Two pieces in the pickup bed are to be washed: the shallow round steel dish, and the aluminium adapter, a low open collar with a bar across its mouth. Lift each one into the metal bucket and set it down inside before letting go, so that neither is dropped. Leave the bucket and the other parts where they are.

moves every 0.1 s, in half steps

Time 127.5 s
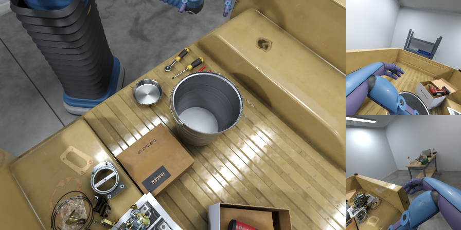C565 R335623375573551455448499415116t515473639i523611642m506611642r489611637e204661427 L531624399496546411401509510116t515527639i523389642m506389642r489389637e539703512

R498496503 L498496503
L488502490502506494500
L474514466505516484500
L465524451508524477500
L461526446509526475500
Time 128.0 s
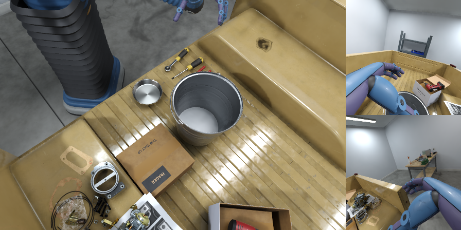C565 R335623375573551455448499415116t515473639i523611642m506611642r489611637e204661427 L526628392491551414405520522116t515527639i523389642m506389642r489388637e539703512

L460526448509526475500e506486509
L460524448509526475500e509480508
L460526448508526477500e508480503
L460526448508526477500e508476498
L460526448509526475500
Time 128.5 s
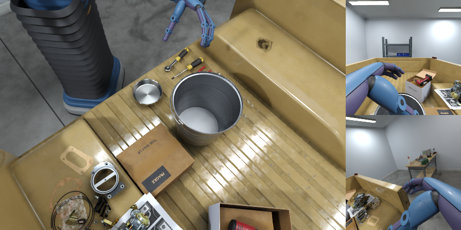C565 R335623375573551455448499415116t515473639i523611642m506611642r489611637e204661427 L515636377484561422419537545116t515527639i523389642m506389642r489388637e541698513

L460526448511526476500
L460524448508526477500
L458524447508526477500
L460526448508526477500
L460526448509526475500e517440485
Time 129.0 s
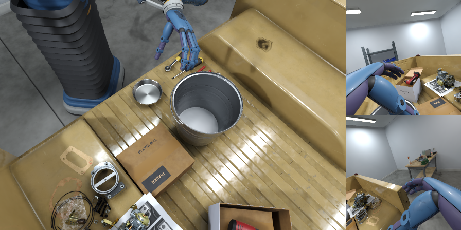C565 R335623375573551455448499415116t515473639i523611642m506611642r489611637e204661427 L505645363482571432442548566116t515527639i523389642m506389642r489388637e545687510

L458524447509526475500
L458524447508526477500
L458524447510526478500
L458526447509526475500
L458524447509526475500
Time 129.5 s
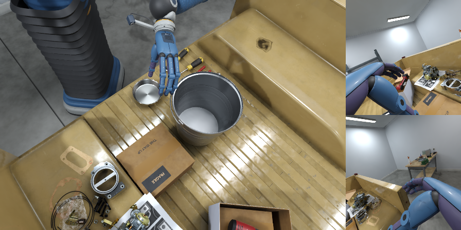C565 R335623375573551455448499415116t515473639i523611642m506611642r489611637e204661427 L495653349484581443471551581116t515527639i523389642m506389642r489388637e548669502

L457524448508526477500
L458524447508524477500
L458526447508524477500
L457526448509526475500
L457524448509526475500
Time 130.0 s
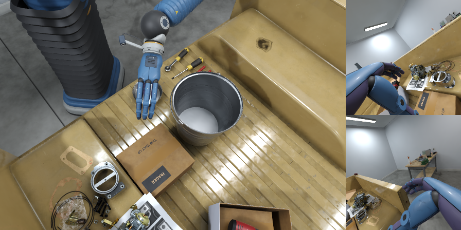C565 R335623375573551455448499415116t515473639i523611642m506611642r489611637e204661427 L484661335491588453502547588116t515527639i523389642m506389642r489388637e548645490

L458524447509526475500
L458526447510526478500e471406427
L456526447510526478500e466416423
L456526447508526477500e458416418
L457526448508526477500e452418419
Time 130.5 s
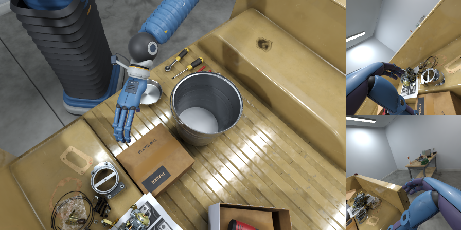C565 R335623375573551455448499415116t515473639i523611642m506611642r489611637e204661427 L474670321501593462532536588116t515527639i523389642m506389642r489388637e540621472

L457526448509524475500e447426416
L457528448509524475500
L457530448509526475500
L459534449508526477500
L458536451507524478500
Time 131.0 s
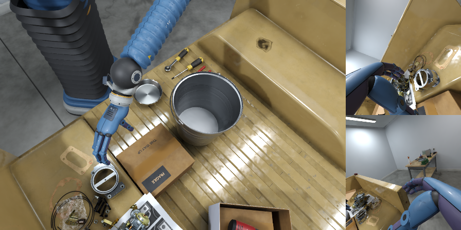C565 R335623375573551455448499415116t515473639i523611642m506611642r489611637e204661427 L464679307514594469557518580116t515527639i523389642m506389642r489388637e526605451

L458542451505516484500
L459548449503508492500
L461548451
L466546457
R498498503 L471540464
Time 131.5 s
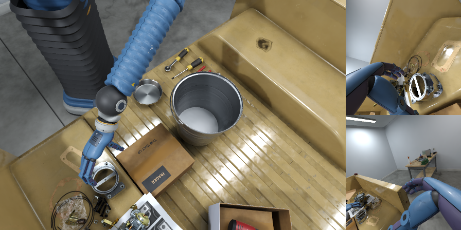C565 R335623375573551455448499415116t515473639i523611642m506611642r489611637e204661427 L454693294517594470563513577116t515527639i523389642m506389642r489388637e513604433

L477536473
L485524483
L492508495
R498496503
hold
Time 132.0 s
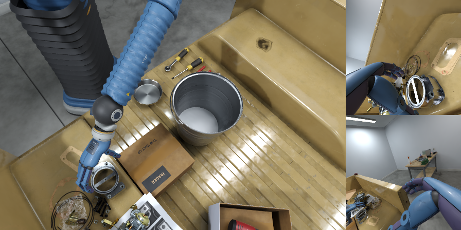C565 R335623375573551455448499415116t515473639i523611642m506611642r489611637e204661427 L452697291517594470563514577116t515527639i523389642m506389642r489388637e509605427

hold
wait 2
L498494503
L497492505
hold
hold
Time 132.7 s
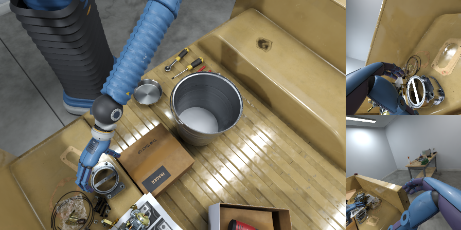C565 R335623375573551455448499415116t515473639i523611642m506611642r489611637e204661427 L452697291517594470563514577116t515527639i523389642m506389642r489388637e509605427

hold
L497518491
L494540480
L496550481
L499544487
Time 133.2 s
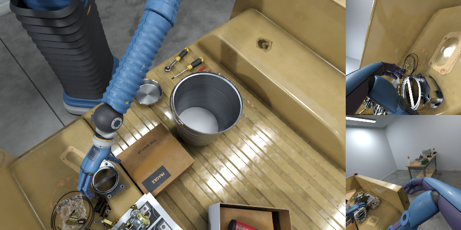C565 R335623374573551455448499415116t515473639i523611642m506611642r489611637e204661427 L451705287517594470563513577116t515527639i523389642m506389642r489388637e506608423

L502536494
L498528499
L497514501
hold
hold
hold
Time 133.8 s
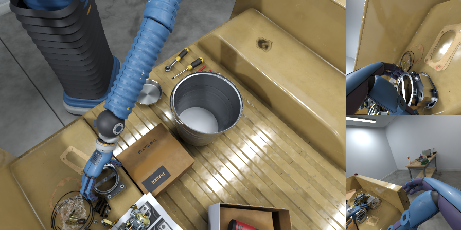C565 R335623375573551455448499415116t515473639i523611642m506611642r489611637e204661427 L452711286517594470563514577116t515527639i523389642m506389642r489388637e505611420

Lt500497501i500504500m500503500r500503500
Lt500496502i500505500m500505500r500505500
Li500505500m500505500r500505500
Lt500496501i500505500m500505500r500505500
Lt500495501i500505500m500505500r500505500
Lt500494501i500505500m500505500r500505500
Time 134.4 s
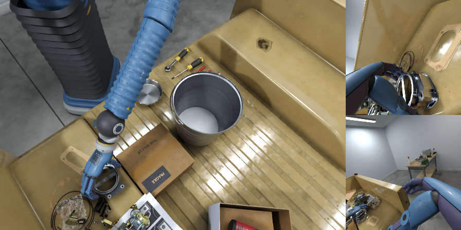C565 R335623375573551455448499415116t515473639i523611642m506611642r489611637e204661427 L452711286517594470563514577108t515520641i523397642m506397642r490396637e505611420

Lt500494500i500505500m500505500r500505500
Lt500495500i500505500m500505500r500505500
Lt500496500i500505500m500505500r500505500
Lt499497502i500501500m500499500r500505500
Lt500496500i500499500m500498500r500505500
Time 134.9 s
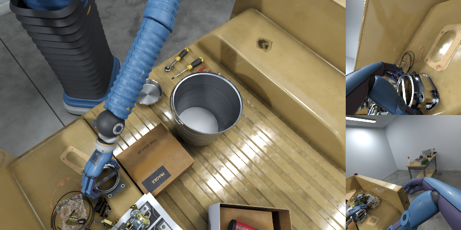C565 R335623375573551455448499415116t515473639i523611642m506611642r489611637e204661427 L452711286517594470563514577094t515513642i523404642m506402642r490404637e505611420

Lt500497499r500505500
Lt500499502i500501500m500501500r500502500
L498496503t500485503i500510500m500506500r500502500
Lt501468502i499519500m500510500r500504500
Lt501456499i499524499m500513499r500507500
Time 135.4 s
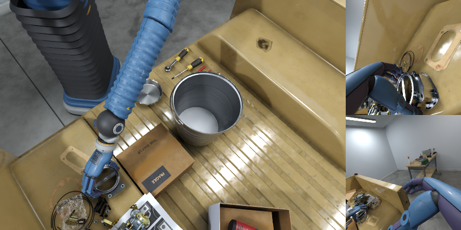C565 R335623375573551455448499415116t515473639i523611642m506611642r489611637e204661427 L452711286517594470563514577090t515509643i523404642m506402642r489406637e505611420

Li498524499
Lt501458503i498525498m500513499
Lt502458503r501508500
hold
Lt503458502
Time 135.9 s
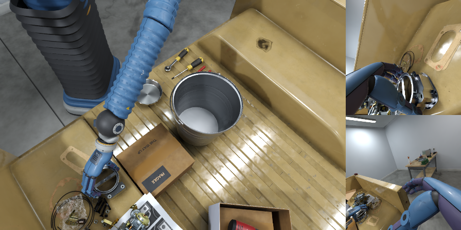C565 R335623375573551455448499415116t515473639i523611642m506611642r489611637e204661427 L452711286517594470563514577090t514508645i524404642m506402642r489406638e505610420

hold
hold
L499478504499492502500
L501460506501484503500
L503442507501478506500
L503432509501474506500e497478508
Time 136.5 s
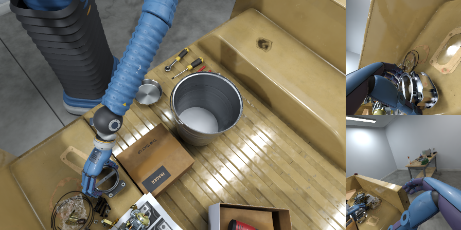C565 R335623374573551455448499415116t515473639i523611642m506611642r489611637e204661427 L452705287517594472555515583090t515508645i524404642m506402643r489406638e504606422

L506424509500472507500
L506422509500470507500
L506418509500468507500t503459502i497526498m500515498
L506414509503466507500
L511414512503464507500
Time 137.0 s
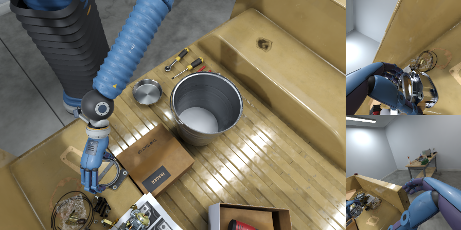C565 R335623375573551455448499415116t515473639i523611642m506611642r489611637e204661427 L455687289518596478529517594090t515508645i524404642m506402643r489406638e505598427

L519416519502464508500
L530426527502464508500
L539438535502464508500
L548454540502464508500
L553466544501464506500
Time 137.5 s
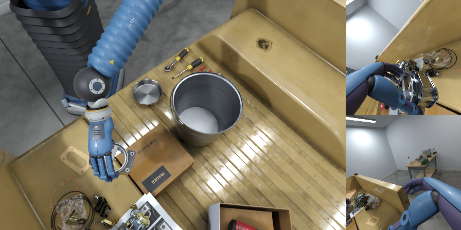C565 R335623375573551455448499415116t515473639i523611642m506611642r489611637e204661427 L464671296516598485495516599090t516508645i524404642m506402643r489407638e507590435

L555480548503466507500
L557488549502466508500
L557494549502464508500
L557494549503464507500e524510525
L557494549503464507500e524512525
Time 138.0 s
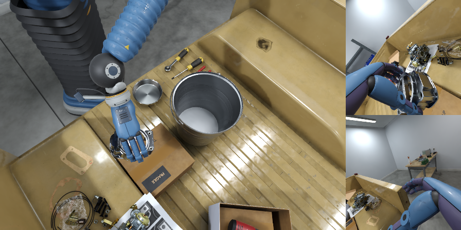C565 R335623375573551455448499415116t515473639i523611642m506611642r489611637e204661427 L479669308513599491463513592090t516508645i524404642m506402643r489407638e515590445

L557494549503466507500t501460502i497527498e523510527
L557494549502466508500e520506525
L557492549502464508500e520508525
L558494550503464507500e520508525
L558496550503464507500
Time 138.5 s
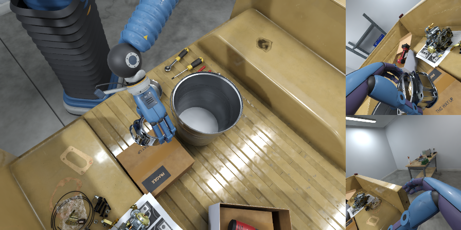C565 R335623375573551455448499415116t515473639i523611642m506611642r489611637e204661427 L494669320507600496435508575090t515508645i523404642m506402643r489406638e522593454

L557494549502466508500
L557494549502466508500
L558494550503464507500
L558492550503464507500
L558492550502464508500
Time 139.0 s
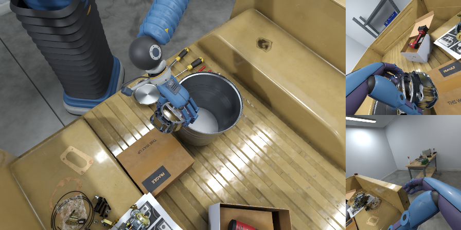C565 R335623375573551455448499415116t515473639i523611642m506611642r489611637e204661427 L510670333501600499414501551090t515508645i523404642m506402643r489406638e528597463

L557492549502466508500
L557492549503466507500
L555494548503466507500t500460502i497527498m501515498r502508500
L553494547503468507500
L552494545503468507500
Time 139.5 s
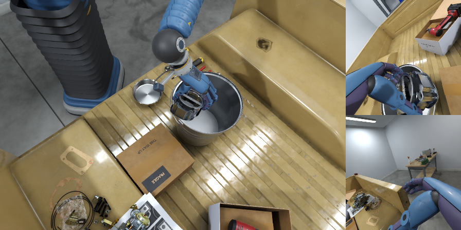C565 R335623375573551455448499415116t515473639i523611642m506611642r489611637e204661427 L525670345493600499403494522090t514508645i523404642m506402643r489406638e534602472

L551492543501470506500
L549494542501470506500
L545494541503472507500
L543494540503474507500
L543494537501474506500
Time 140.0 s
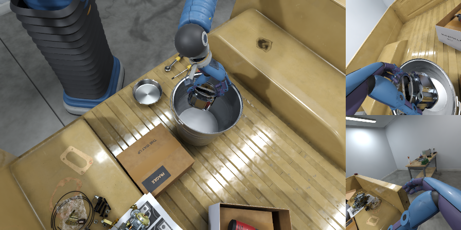C565 R335623375573551455448499415116t515473639i523611642m506611642r489611637e204661428 L537670355487599498401487496090t514508645i523404642m506402643r489406638e539608479

L538494534499476504500t503461502r502508500
L522492521501486503500
L507492512
L498492503
hold
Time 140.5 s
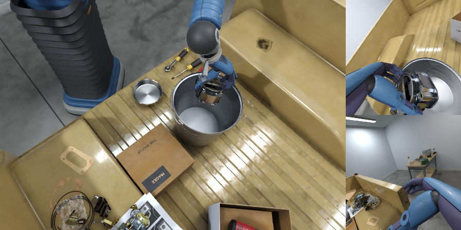C565 R335623375573551455448499415116t515473639i523611642m506611642r489611637e204661428 L543670359485599497402485485090t515508645i523404642m506402643r489406638e540612481

hold
L499526504
L501560506
L502586504500498500500
L501590503
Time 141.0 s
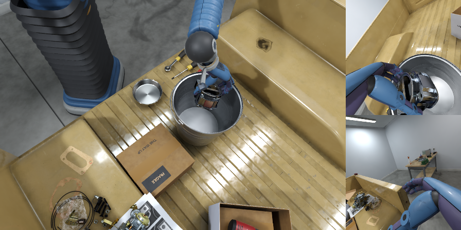C565 R335623375573551455448499415116t515473639i523611642m506611642r489611637e204661427 L543682359485599497402485485090t515508645i523404642m506402643r489406638e542616481

L499596504
L499600504
L498600503
L498598503
L498596503
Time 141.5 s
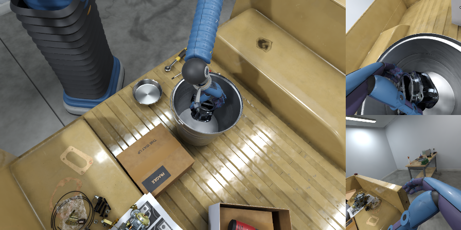C565 R335623375573551455448499415116t515473639i523611642m506611642r489611637e204661428 L543710359485599498402485484090t515508645i523404642m506402643r489406638e542622477

L499596504
L498590503
L498582503
L499564502
L499548504
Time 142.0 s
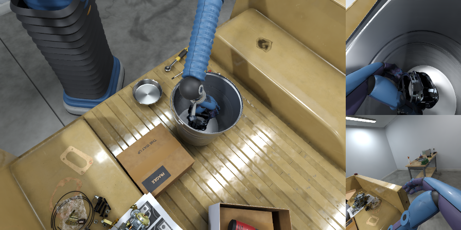C565 R335623375573551455448499415116t515473639i523611642m506611642r489611637e204661428 L543734359485599497402485484090t515508645i523404642m506402643r489406638e541625470

L498522503
hold
L499490502
hold
hold
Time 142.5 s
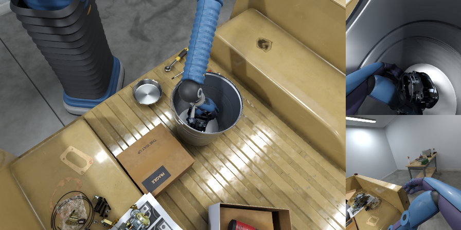C565 R335623375573551455448499415116t515473639i523611642m506611642r489611637e204661428 L543738360485599497402485484090t515508645i523404642m506402643r489406638e540625468

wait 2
L498496503
L498500503
L499502502
L499500502
L499500502t503462503i496528498
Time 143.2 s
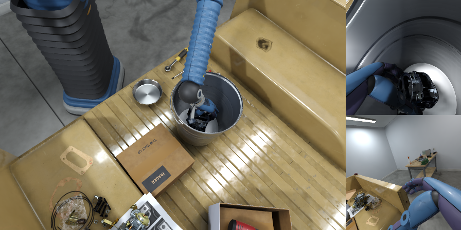C565 R335623375573551455448499415116t515473639i523611642m506611642r489611637e204661428 L543739359485599497402485484090t515508645i523404642m506402643r489406638e540625467

L499502504
L499502504
L498502503
L499504502
L499504502t499461503i497528498r502508500
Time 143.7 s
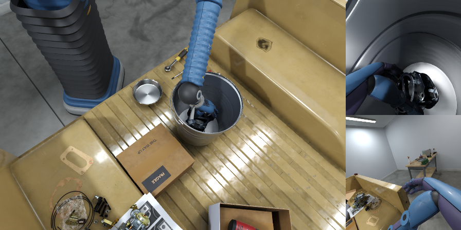C565 R335623375573551455448499415116t515473639i523611642m506611642r489611637e204661428 L543741359485599497402485484091t517509645i523404643m506402643r489405637e539626466

L499504504
L498504503
L498504503
L498504503
L498504503
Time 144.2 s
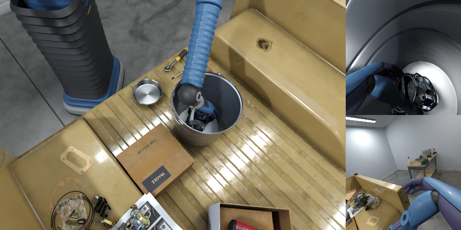C565 R335623375573551455448499415116t515473639i523611642m506611642r489611637e204661427 L543743360486599498402485484091t516509645i522404643m506401642r490405637e539626465

L499490502
Lt499462502i498527497r501508500
hold
hold
hold
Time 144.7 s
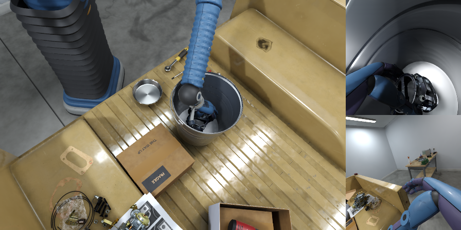C565 R335623375573551455448499415116t515473639i523611642m506611642r489611637e204661428 L543743360485599497402485484089t514508645i523405643m506402642r490405638e539626465

hold
L498494503t500481503i498513500m500507500r501504500
Lt501500500i500500501m500500501r500500501
Lt500501498i500499500m500499500r500499500
Lt500501498
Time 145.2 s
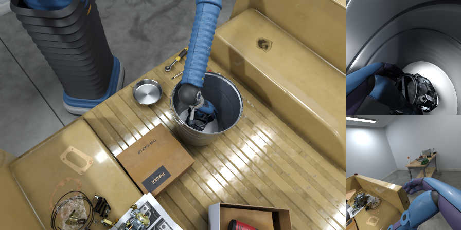C565 R335623375573551455448499415116t515473639i523611642m506611642r489611637e204661428 L543743360485599497402485484093t515510644i523403643m506401642r490404638e539626466

Li500500499m500499499r500499500
Li500498500r500498500
Lt500506500i500495500m500495500r500494500
Lt500508499i500495500r500493500
L499496502t500508499i500496500m500498501
